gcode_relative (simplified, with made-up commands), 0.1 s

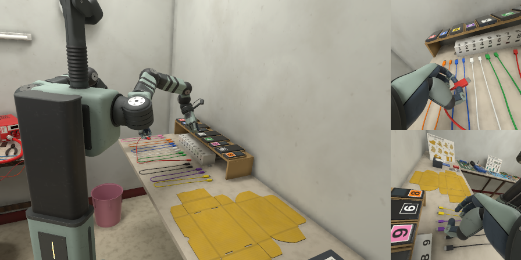R 460 -383 196, 3 -50 -87, -100 -7 0, 11, tips 14 23 90, 14 56 91, 5 37 62, -9 34 55. L 568 -69 74, -21 -46 -86, -91 41 1, 5, tips 15 -27 90, 15 -51 92, 6 -38 53, -8 -36 47. Base. Camera -768 -554 647, 93 14 -33, 18 -98 8

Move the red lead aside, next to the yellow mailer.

T1 G91 G1 X0.3 Y-0.3 Z-0.2 A0.0 B0.0 C0.0 S10.9
T2 G91 G1 X-1.5 Y-7.5 Z-0.1 A0.0 B0.1 C-0.7 S0.0
M100 (base) 0.2 0.6 0.7
